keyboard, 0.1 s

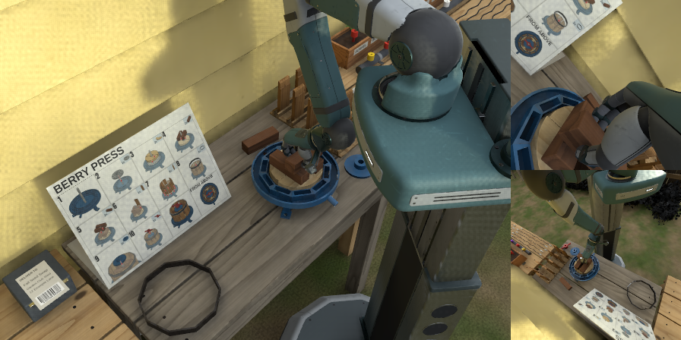R 105 1008 986, 6 98 19, -70 -10 71, 30, tips 15 24 124, 21 68 125, 5 69 125. Base. Camera 1153, 0 73 68, 100 1 0

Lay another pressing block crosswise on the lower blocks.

> f2 x15
